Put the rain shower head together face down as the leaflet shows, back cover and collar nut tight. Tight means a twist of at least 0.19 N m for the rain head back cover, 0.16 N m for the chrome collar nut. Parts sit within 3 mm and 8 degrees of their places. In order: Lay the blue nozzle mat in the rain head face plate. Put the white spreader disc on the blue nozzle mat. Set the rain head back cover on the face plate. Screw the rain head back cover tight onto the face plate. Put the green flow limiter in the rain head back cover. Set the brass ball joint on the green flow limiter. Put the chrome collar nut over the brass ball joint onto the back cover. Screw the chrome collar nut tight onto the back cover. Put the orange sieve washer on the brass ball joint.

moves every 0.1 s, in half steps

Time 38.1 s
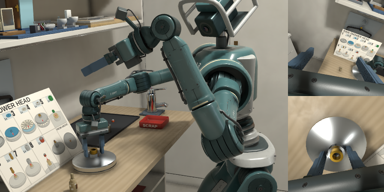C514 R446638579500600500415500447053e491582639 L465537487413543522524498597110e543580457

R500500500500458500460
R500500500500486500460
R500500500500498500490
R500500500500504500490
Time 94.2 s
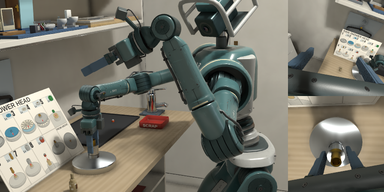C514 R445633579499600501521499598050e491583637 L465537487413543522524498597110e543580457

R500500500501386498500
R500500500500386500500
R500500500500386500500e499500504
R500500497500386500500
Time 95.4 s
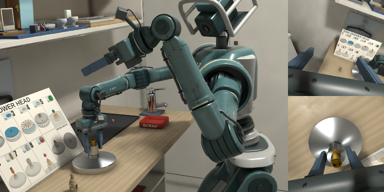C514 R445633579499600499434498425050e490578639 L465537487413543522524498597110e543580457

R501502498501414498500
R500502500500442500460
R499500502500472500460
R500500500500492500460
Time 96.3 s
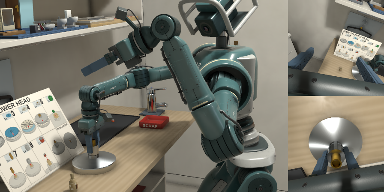C514 R445633578500600499461499408039e490577639 L465537487413543522524498597110e543580457

R500504500500570500500e503514500
R500504500499594502500
R500504500497608500500
R500504500497614500500
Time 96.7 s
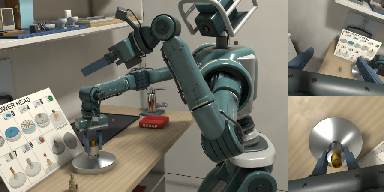C514 R445633578499600499409499459039e490579639 L465537487413543522524498597110e543580457

R500504500497614500500
R500504500497612500500
R500504500499612502500
R500504500499614502500
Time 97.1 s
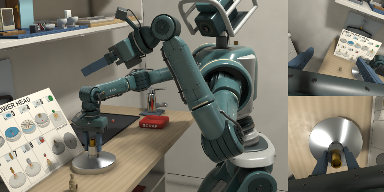C514 R445634579499600500408499539039e491580638 L465537487413543522524498597110e543580457

R500504500499614502500
R500502500499614502500
R500502500499614502500
R500502500499614502500e504516495
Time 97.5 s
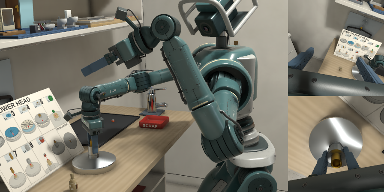C514 R445634579499600501459499591039e491582637 L465537487413544522524498597110e543580457

R500502500499612502500
R500502500499612502500
R500504500498612499500
R501504498497612500500
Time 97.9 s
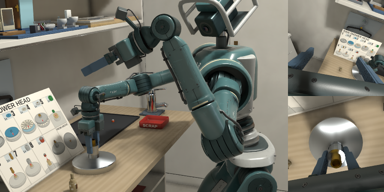C514 R445634579500600502548498588039e492584636 L465537487413543522524498597110e543580457

R501506498497614500500
R501506498497614500500
R501506498497608500500
R501506498497598500500
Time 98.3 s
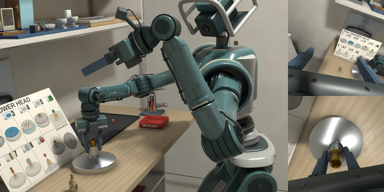C514 R446634578501600501596499527039e492586635 L465537487413543522524498597110e543580457

R500508500498584499500
R499508502498572499500
R499510502500564500500
R499512502500560500500e505518494
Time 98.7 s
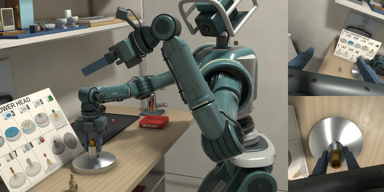C514 R446634578501600500597499477039e493588635 L465537487413543522524498597110e543580457

R500512500500544500500
R500512500501524498500
R499512502
hold
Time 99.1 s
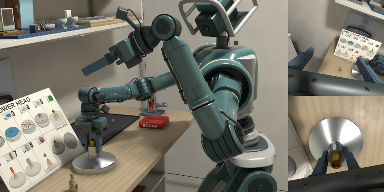C514 R446634578501600500593499463039e493589634 L465537487413543522524498597110e543580457

hold
R499506502500502500500
R499502502500502500511
R499500502
hold
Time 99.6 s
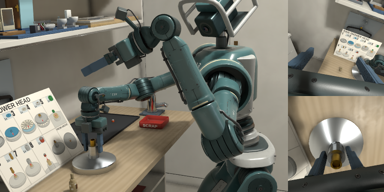C514 R446634578501600500593499463050e493589634 L465537487413544522524498597110e543580457

hold
hold
hold
R500476500
R500450500
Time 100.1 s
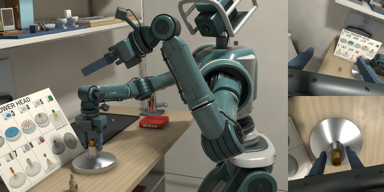C514 R445631578501600500593499463050e493588634 L465537487413544522524498597110e543580457

R500436500
R500436503500498500486
R503446515500496500500
R506458534502492501500
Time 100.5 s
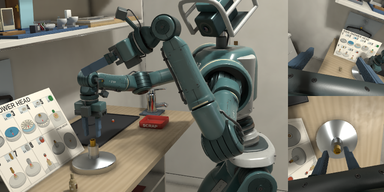C514 R446618581501600500593499464036e491582635 L465537487413543522524498597110e543580457

R509472563502486504500
R513482587503480505500
R517492601503474505500e502492612
R518498605506470505500e507468621
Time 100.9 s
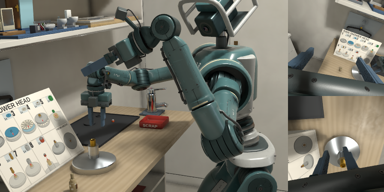C514 R448615596497600502597504477036e491583653 L465537487413543522524498597110e543580457

R519500608508468506500e517454625
R519502608508464506500e528464615
R516502608508462506500e537478605
R516502608510462506500
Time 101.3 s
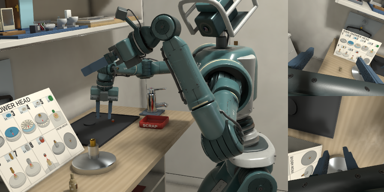C514 R453615622489599506599510507036e496575678 L465537487413543522524498597110e543580457

R517502606512460508500
R516500605512460508500
R516500605513460506500
R516500608515458507500
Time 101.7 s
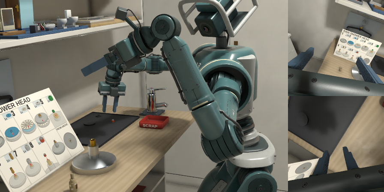C514 R456615643482598510593514534036e508574697 L465537487413543522524498597110e543580457

R516502608515458507500
R517502606516460506500
R516502605517462504500
R516502605517462504500
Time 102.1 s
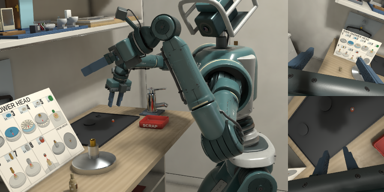C514 R460615668473595514576512564036e525573711 L465537487413543522524498597110e543580457

R513506605515464504500
R510514606515466504500
R504526603516470503500
R498540595516472503500
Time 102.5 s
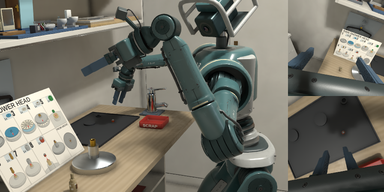C514 R462619691467593517558506581036e542572720 L465537487413543522524498597110e543580457

R487558581513474503500
R478570563512478502500
R476566540507486501500
R479552519504494501500
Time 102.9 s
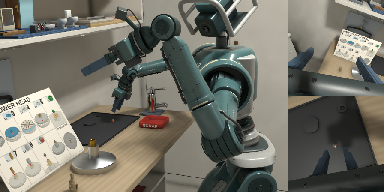C514 R458633703463591519546500589036e547574721 L465537487413544522524498597110e543580457

R488530505
hold
R500500500500500500500
hold
hold
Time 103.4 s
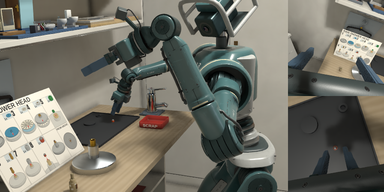C514 R457635703463591519546500589036e545576721 L465537487413543522524498597110e543580457

R494514500
R489530501500500500496
R486538501
R486536504500500500496
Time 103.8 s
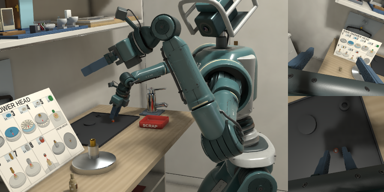C514 R455640703463591519546500589032e543577720 L465537487413544522524498597110e543580457

R489528504500500500496
R492520504500500500496
R496510502
hold
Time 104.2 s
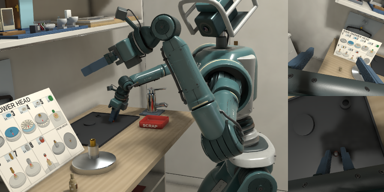C514 R453645704463591519546500589025e541579719 L465537487413544522524498597110e543580457

hold
R500500500500500500496
hold
R500500500500500500496
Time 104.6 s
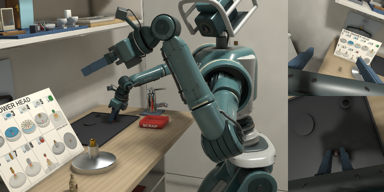C514 R453645704463591519546500589018e541579719 L465537487413543522524498597110e543580457

hold
R500500500500500500496
hold
R500500500500500500496
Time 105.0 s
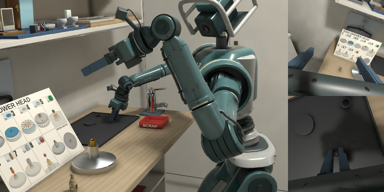C514 R453645704463591519546500589014e541579719 L465537487413543522524498597110e543580457

hold
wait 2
R500474497500498500500
R499446492500496500500
R499424473500490500500
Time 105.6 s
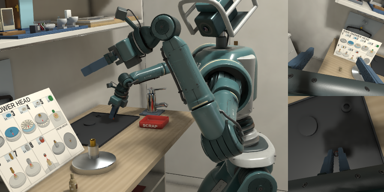C514 R453640703463591519544500590013e542578719 L465537487413544522524498597110e543580457

R499420449500486500500
R497430424500482500500e478480495
R497448408500480500500
R496464400500478500500
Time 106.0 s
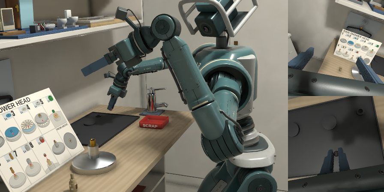C514 R452625688461591514533500594013e538574718 L465537487413543522524498597110e543580457

R496474394500476500500
R495480391500474500500
R495484391500474500500
R497486390500472500500
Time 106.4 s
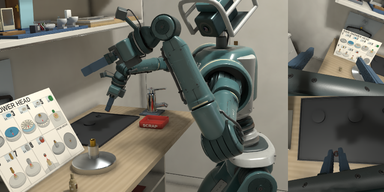C514 R451620665459591506515500599013e528575713 L465537487413544522524498597110e543580457

R497488390500472500500
R497488390500472500500e443498459
R495486391500472500500e441494452
R497486390498472499500e443496449
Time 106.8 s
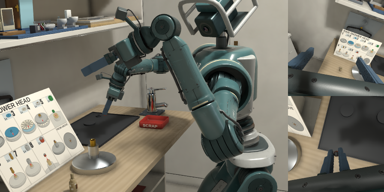C514 R450617641458591498494499600013e515575704 L465537487413544522524498597110e543580457

R498486391498472499500
R498486391499472502500
R498488391499474502500
R497488390500474500500
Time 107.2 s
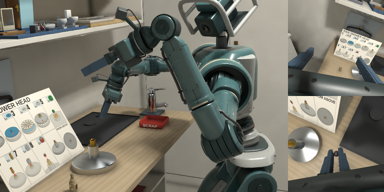C514 R450615618460591489474500596013e503575690 L465537487413544522524498597110e543580457

R495488391500476500500
R497488392499478502500
R500492392499480502500
R499498399500482500500
